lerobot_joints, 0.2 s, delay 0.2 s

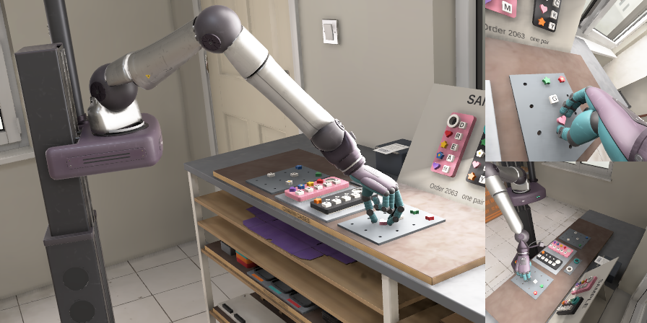R joints 42 69 29 83 68 -23 -84, 636 -239 41, 0 0 -100, 86 -50 0, 22, tips 15 28 124, 23 64 125, 7 65 126, -10 40 66, -22 39 60. Torso joints 832. Base. Camera 145 -1604 639, 12 95 -29, 98 -16 -10
{"j1.pos": 42.1, "j2.pos": 68.7, "j3.pos": 29.4, "j4.pos": 82.7, "j5.pos": 68.0, "j6.pos": -22.9, "j7.pos": -83.9, "grip.pos": 23, "thumb_x.pos": 14.6, "thumb_y.pos": 28.2, "thumb_z.pos": 124.4, "index_x.pos": 23.4, "index_y.pos": 64.3, "index_z.pos": 125.2, "middle_x.pos": 6.5, "middle_y.pos": 65.2, "middle_z.pos": 125.7, "ring_x.pos": -9.8, "ring_y.pos": 40.1, "ring_z.pos": 65.6, "little_x.pos": -21.5, "little_y.pos": 39.4, "little_z.pos": 59.5, "t1.pos": 831.6, "forward.pos": 0.0, "left.pos": 0.0, "turn_left.pos": 0.0}

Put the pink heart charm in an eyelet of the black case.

{"j1.pos": 42.0, "j2.pos": 69.3, "j3.pos": 29.3, "j4.pos": 82.2, "j5.pos": 67.5, "j6.pos": -22.9, "j7.pos": -83.5, "grip.pos": 13, "thumb_x.pos": 15.5, "thumb_y.pos": 32.9, "thumb_z.pos": 124.4, "index_x.pos": 23.4, "index_y.pos": 60.3, "index_z.pos": 125.2, "middle_x.pos": 6.5, "middle_y.pos": 59.1, "middle_z.pos": 125.6, "ring_x.pos": -10.0, "ring_y.pos": 39.7, "ring_z.pos": 65.4, "little_x.pos": -21.4, "little_y.pos": 39.0, "little_z.pos": 59.5, "t1.pos": 831.6, "forward.pos": 0.1, "left.pos": 0.0, "turn_left.pos": 0.0}
